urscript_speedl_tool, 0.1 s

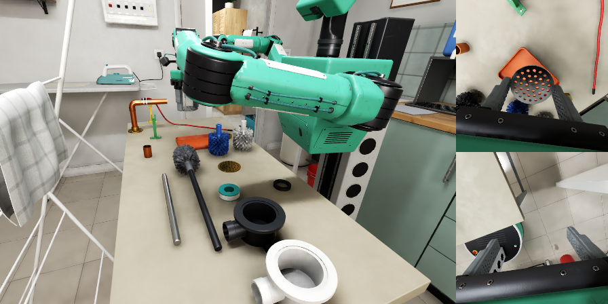R -45 167 1188, 0 100 0, -17 0 99, 110. L -137 179 787, -1 100 1, 57 0 82, 69. Camera 1139, 1 41 91, 100 -3 0

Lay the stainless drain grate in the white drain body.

speedl(in_tool([0.000, 0.000, 0.000, 0.00, 0.00, 0.00]), a=5) # right
rq_move(0) # right
speedl(in_tool([-0.198, -0.126, -0.030, 0.04, -0.01, -0.32]), a=5) # left
rq_move(111) # left
